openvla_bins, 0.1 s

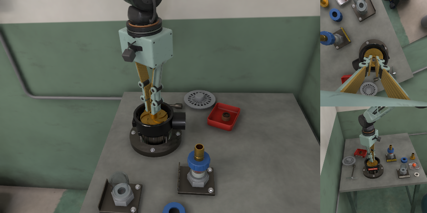R -23 -5 801, 6 79 61, -75 -37 55, 12. Camera 1426, -6 -79 -61

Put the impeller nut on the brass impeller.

128 128 128 128 129 129 39
